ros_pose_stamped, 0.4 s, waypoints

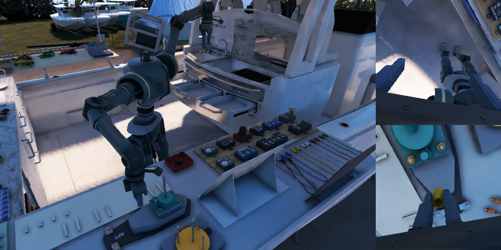R 306 -690 142, 0 0 -100, 68 -73 0, 18. L 312 276 536, 0 0 -100, 0 -100 0, 110. Base. Camera 689 -1257 865, -27 82 -51, 95 31 0
right_pose: {position: {x: 0.3057, y: -0.6903, z: 0.1424}, orientation: {x: 0.931, y: 0.364, z: 0.001, w: 0.002}}
right_gripper: {position: 0.0175}
left_pose: {position: {x: 0.3118, y: 0.2758, z: 0.5356}, orientation: {x: -1.000, y: 0.000, z: 0.000, w: 0.000}}
left_gripper: {position: 0.1100}
base: {forward: 0.0000, left: 0.0000, turn_left: 0.000}

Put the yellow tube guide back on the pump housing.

right_pose: {position: {x: 0.3461, y: -0.6428, z: 0.1655}, orientation: {x: 0.931, y: 0.365, z: 0.000, w: 0.001}}
right_gripper: {position: 0.0092}
left_pose: {position: {x: 0.3119, y: 0.2759, z: 0.5356}, orientation: {x: -1.000, y: 0.000, z: 0.000, w: 0.000}}
base: {forward: -0.0002, left: -0.0001, turn_left: 0.000}
